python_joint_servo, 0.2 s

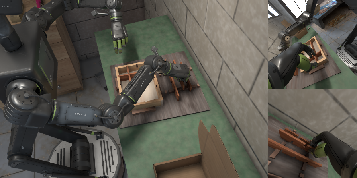R joints 53 -1 -48 63 6 -66 48, 659 15 78, 17 6 -98, 99 -1 16, 2, tips 15 37 124, 24 54 125, 6 54 125, -10 40 59, -21 40 54. L joints 52 67 -52 107 117 -73 -58, 384 222 161, -6 -15 -99, 0 99 -15, 25, tips 15 -27 124, 24 -67 125, 6 -67 125, -10 -40 66, -21 -39 60. Torso joints 451. Base. Camera 389 -744 1021, 3 62 -78, 98 -17 -10
right.servo_j([0.922, -0.010, -0.838, 1.102, 0.111, -1.152, 0.835])
right.gripper.move(0.002)
right.move_thumb(0.015, 0.037, 0.124)
right.move_index(0.024, 0.054, 0.125)
right.move_middle(0.006, 0.054, 0.125)
right.move_ring(-0.010, 0.040, 0.059)
right.move_little(-0.021, 0.040, 0.054)
left.servo_j([0.899, 1.164, -0.903, 1.874, 2.039, -1.268, -1.011])
left.gripper.move(0.025)
left.move_thumb(0.015, -0.027, 0.124)
left.move_index(0.024, -0.067, 0.125)
left.move_middle(0.006, -0.067, 0.125)
left.move_ring(-0.010, -0.040, 0.066)
left.move_little(-0.021, -0.039, 0.060)
torso.move(0.451)
base.move(0.000, 0.000, 0.000)

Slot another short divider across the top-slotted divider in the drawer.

right.servo_j([0.967, 0.017, -0.822, 1.176, 0.182, -1.222, 0.826])
right.gripper.move(0.000)
right.move_thumb(0.018, 0.061, 0.114)
right.move_index(0.021, 0.043, 0.121)
right.move_middle(0.005, 0.043, 0.119)
right.move_ring(-0.010, 0.041, 0.058)
right.move_little(-0.021, 0.041, 0.053)
left.servo_j([0.900, 1.164, -0.903, 1.874, 2.039, -1.270, -1.010])
left.gripper.move(0.026)
left.move_thumb(0.015, -0.026, 0.125)
left.move_ring(-0.010, -0.041, 0.066)
left.move_little(-0.022, -0.039, 0.059)
